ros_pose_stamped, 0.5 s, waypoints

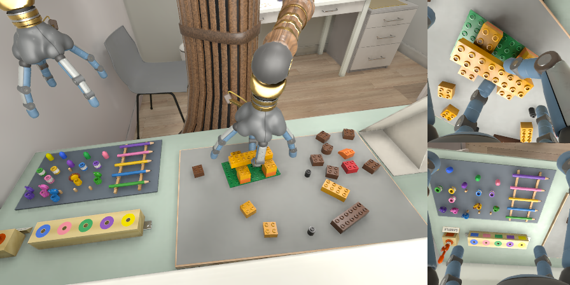R 586 -39 269, 0 0 -100, 0 100 0, 195, tips 0 -110 179, 109 0 179, 0 109 179, -109 0 179. L 395 450 86, 3 -9 -100, -81 -58 2, 26, tips 0 23 177, 115 0 177, -1 -22 177, -115 0 177. Base. Camera 807 642 595, -55 -45 -71, -56 82 -9
right_pose: {position: {x: 0.5856, y: -0.0389, z: 0.2691}, orientation: {x: 0.000, y: -1.000, z: 0.000, w: 0.001}}
right_gripper: {position: 0.1954}
right_thumb: {thumb_x: 0.0000, thumb_y: -0.1096, thumb_z: 0.1789}
right_index: {index_x: 0.1094, index_y: 0.0000, index_z: 0.1790}
right_middle: {middle_x: 0.0000, middle_y: 0.1094, middle_z: 0.1790}
right_ring: {ring_x: -0.1094, ring_y: 0.0000, ring_z: 0.1790}
left_pose: {position: {x: 0.3951, y: 0.4497, z: 0.0864}, orientation: {x: 0.889, y: -0.456, z: 0.034, w: 0.031}}
left_gripper: {position: 0.0256}
left_thumb: {thumb_x: 0.0000, thumb_y: 0.0233, thumb_z: 0.1773}
left_index: {index_x: 0.1150, index_y: 0.0000, index_z: 0.1767}
left_middle: {middle_x: -0.0007, middle_y: -0.0219, middle_z: 0.1772}
left_ring: {ring_x: -0.1153, ring_y: 0.0000, ring_z: 0.1768}
base: {forward: 0.0000, left: 0.0000, turn_left: 0.000}

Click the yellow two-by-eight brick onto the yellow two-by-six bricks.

right_pose: {position: {x: 0.5852, y: -0.0397, z: 0.2694}, orientation: {x: 0.000, y: -1.000, z: 0.000, w: 0.001}}
left_pose: {position: {x: 0.3961, y: 0.4500, z: 0.0787}, orientation: {x: 0.889, y: -0.456, z: 0.034, w: 0.032}}
left_gripper: {position: 0.0104}
left_thumb: {thumb_x: 0.0010, thumb_y: -0.0006, thumb_z: 0.1623}
left_middle: {middle_x: -0.0022, middle_y: 0.0112, middle_z: 0.1551}
left_ring: {ring_x: -0.1154, ring_y: 0.0000, ring_z: 0.1767}
base: {forward: 0.0000, left: -0.0001, turn_left: 0.000}
